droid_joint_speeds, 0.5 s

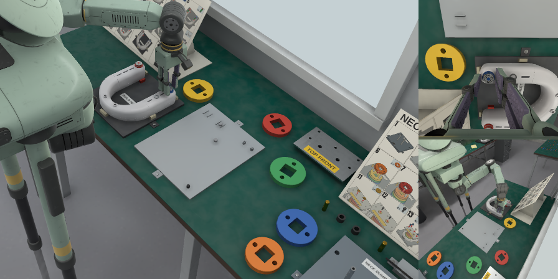R joints -77 103 79 119 73 93 42, 621 106 74, 0 -1 -100, -100 -6 0, 30. Torso joints 588. Base. Camera -116 -821 1093, 49 48 -73, 77 -63 10

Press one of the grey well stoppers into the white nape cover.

[0.16, 0.07, -0.04, -0.08, -0.08, 0.02, -0.11, 0.78, 0.000, 0.000, 0.000, 0.000]
